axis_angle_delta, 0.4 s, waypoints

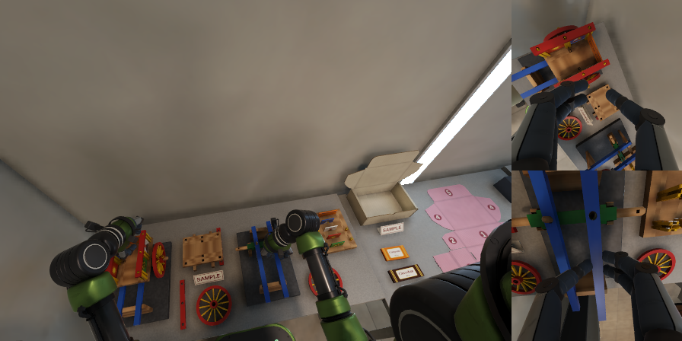R 375 -134 953, 0 -4 -100, 3 -100 4, 11, tips 0 -14 144, 12 14 146, -12 14 146. L 443 298 1121, 32 14 -94, 84 -50 22, 26, tips 0 22 145, 12 -20 146, -12 -21 146. Base. Head -10 51. Camera 106 -13 1793, 61 -11 -78, -17 -98 0

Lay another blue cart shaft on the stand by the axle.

right position: 0.0 0.0 -2.2; rotation: -0.84 0.22 0.49 0.2; gripper: 0.0; thumb: 0.0 1.3 -0.6; index: 0.0 -1.1 -0.4; middle: 0.0 -1.1 -0.4
left gripper: 2.5; thumb: 0.0 0.0 0.0; index: 0.0 0.0 0.0; middle: 0.0 0.1 0.0
base: 0.0 0.0 0.0
